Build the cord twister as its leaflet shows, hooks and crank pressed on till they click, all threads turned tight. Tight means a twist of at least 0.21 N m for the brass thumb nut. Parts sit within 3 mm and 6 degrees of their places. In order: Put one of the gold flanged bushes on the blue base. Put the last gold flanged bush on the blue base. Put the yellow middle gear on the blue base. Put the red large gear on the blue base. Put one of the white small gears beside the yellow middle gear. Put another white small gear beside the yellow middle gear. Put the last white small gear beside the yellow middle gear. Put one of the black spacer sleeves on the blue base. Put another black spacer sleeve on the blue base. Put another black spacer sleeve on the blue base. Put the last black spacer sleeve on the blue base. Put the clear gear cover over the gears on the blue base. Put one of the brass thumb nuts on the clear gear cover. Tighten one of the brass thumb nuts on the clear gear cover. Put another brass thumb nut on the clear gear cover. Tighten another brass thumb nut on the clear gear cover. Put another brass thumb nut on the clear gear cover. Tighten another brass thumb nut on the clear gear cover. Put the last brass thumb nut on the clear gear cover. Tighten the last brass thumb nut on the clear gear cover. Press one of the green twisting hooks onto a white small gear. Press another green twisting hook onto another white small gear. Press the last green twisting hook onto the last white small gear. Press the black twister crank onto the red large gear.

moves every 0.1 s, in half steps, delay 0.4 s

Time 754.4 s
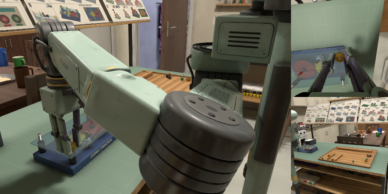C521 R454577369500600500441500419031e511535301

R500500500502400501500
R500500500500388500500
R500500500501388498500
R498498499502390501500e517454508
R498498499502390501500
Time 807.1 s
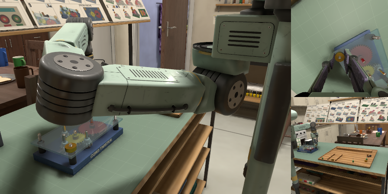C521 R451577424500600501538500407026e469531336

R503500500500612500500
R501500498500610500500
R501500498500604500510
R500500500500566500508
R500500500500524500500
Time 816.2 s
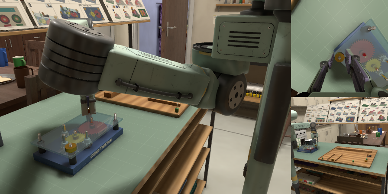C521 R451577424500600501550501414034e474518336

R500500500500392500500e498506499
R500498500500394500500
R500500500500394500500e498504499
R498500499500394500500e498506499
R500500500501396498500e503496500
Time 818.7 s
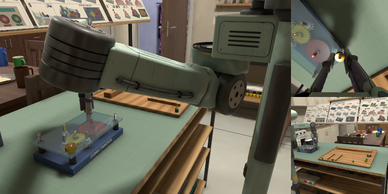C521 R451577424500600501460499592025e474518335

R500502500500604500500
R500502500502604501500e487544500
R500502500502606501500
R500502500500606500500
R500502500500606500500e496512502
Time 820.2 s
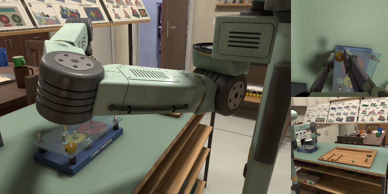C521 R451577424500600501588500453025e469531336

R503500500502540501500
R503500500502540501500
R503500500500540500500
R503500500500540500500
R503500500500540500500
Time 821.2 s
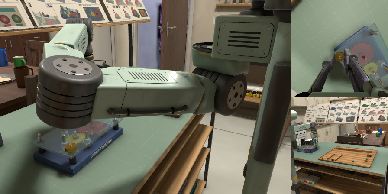C521 R451577424500600501538500407025e468533336

R501500498500516500500
R500500500500516500500
R500500500500514500500
R500500500500514500500
R500500500500514500500
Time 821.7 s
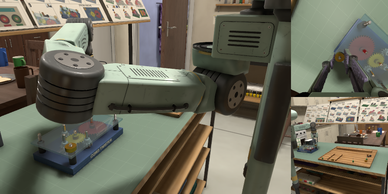C521 R451577424500600501515501401025e469530336

R500500500500514500500
R500500500500514500500
R500500500502514501500
R498500499502516501500
R498500499500518500500
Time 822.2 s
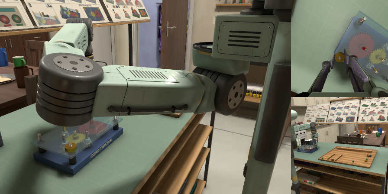C521 R452577424501600501502501400025e469531336

R497500500499526502500
R499500502500534503500e501498498
R499500502502540501500e508478496
R500500500500492500500e499502502
hold
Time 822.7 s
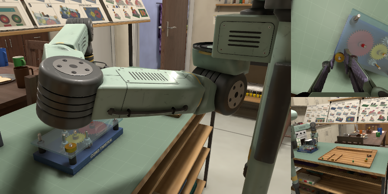C521 R452577424501600500487501401025e468533336

hold
hold
hold
R500500500500510500500e505484496
R500500500500518500500e508470499
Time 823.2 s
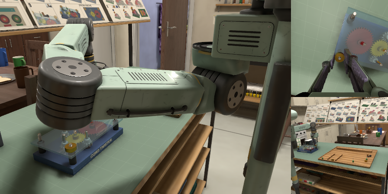C521 R452577424500600500483500402025e468533336

R500500500500516500500
hold
hold
R500500500500502500511
hold
hold
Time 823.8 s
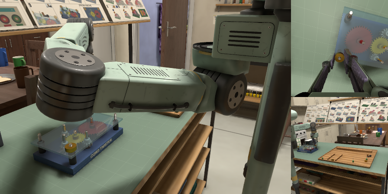C521 R452577424500600500475500403025e470529336

hold
R500496500
R500474500500498500500
R505452504500494500508
R519452522500484500500
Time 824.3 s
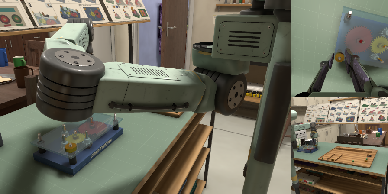C521 R452577424500600500474500403036e470529336

R533464543500472500500
R550482563500458500500e488452549
R560496574500450500500e486450560
R566502581500448500500e482458569
R566504581501446498500e473486578
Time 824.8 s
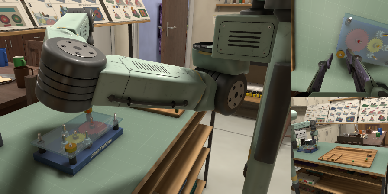C521 R454569427500600500482501402044e469522340

R565504580501446498500e472494582
R566504581501446498500e472504589
R565502580500446500500e478500591
R563504579500446500500e480508595
R563502582503446500500e488502597
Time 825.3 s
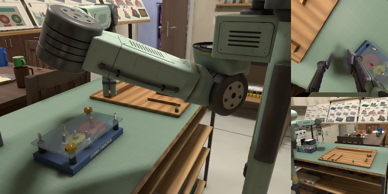C521 R471568447500600500528500404044e463514359

R565504580503448500500e493510598
R565502580500446500500e502500600
R566504581500446500500e506506603
R563502579502448501500e513508598
R565504580503446500500
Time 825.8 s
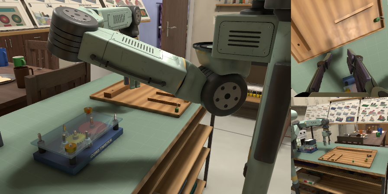C521 R488568468500600500570500429044e459515386

R563504582503446500500e528500595
R563502582503446500500e531512597
R566502581500446500500e538506592
R565504580500446500500
R563502582502446501500
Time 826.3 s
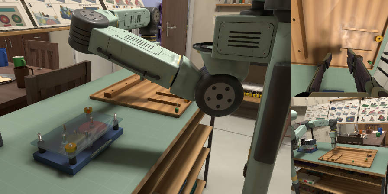C521 R505569490500600500596500471044e464515413

R563502582503446500500
R563502582503446500500e559510578
R563504582503446500500e560526579
R563504582502446501500e570520576
R563502579502446501500
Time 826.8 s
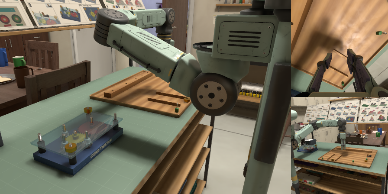C521 R523570512500600499598500520044e478514437

R565502580502446501500
R563504582503446500500
R562504583503446500500
R562504580503446500500
R558510575503450500500
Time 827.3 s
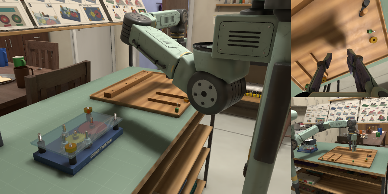C521 R540571533500600499576501565044e498518457

R547522564502458501500
R525536540502474501500
R509544517
R498534506
R498520503
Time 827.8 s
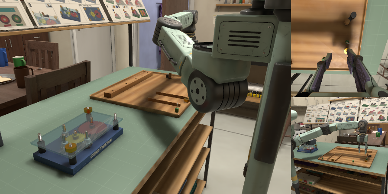C521 R557573553501600499538501592044e528524471

R499508502
hold
hold
hold
hold
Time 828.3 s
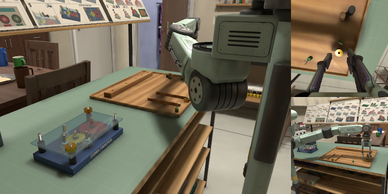C521 R560581557500600500531500595044e530528472

R501516496500500500492
R502532494500502500500
R501538496
R501530498
R501522498
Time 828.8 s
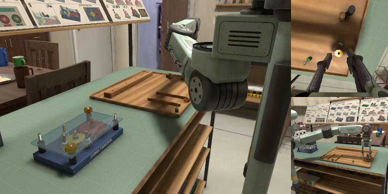C521 R560582557500600500531500595044e529529472

R500516500
hold
hold
R500500500500500500481
hold
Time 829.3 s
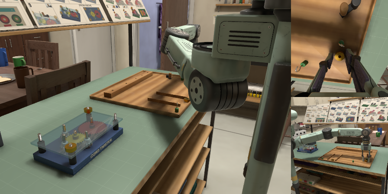C521 R560590556500600500532500595036e527532472

hold
hold
hold
hold
hold
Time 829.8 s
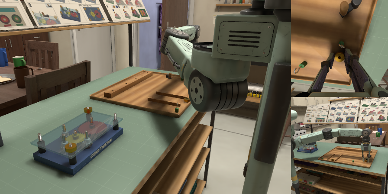C521 R560590556500600500532500595026e527532472

hold
R490478490500496500500
R480458477500492500500
R463458449500486500500
R453478421498478499500
